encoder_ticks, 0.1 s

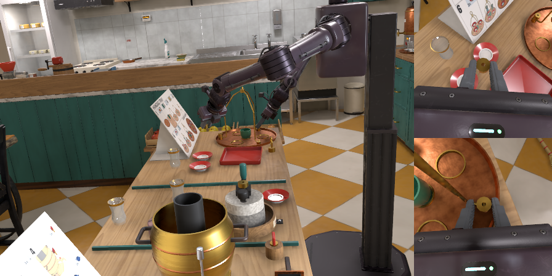R joints 46 73 -100 105 2 -34 -84, 456 -350 36, 61 -6 -79, -9 -100 0, 30. L joints 70 58 -92 98 -28 -4 -104, 592 154 191, 49 -51 -71, -72 -70 0, 22. Torso joints 819. Base. Camera 88 1716 651, 29 -91 -30, -96 -28 -10
2570,2882,907,3239,2072,1656,1091,30,2847,2705,1006,3158,1725,2007,862,22,819,0,0,2048

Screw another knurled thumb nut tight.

2595,2921,891,3184,2052,1914,885,30,2848,2704,1006,3156,1724,2008,862,13,819,0,0,2048
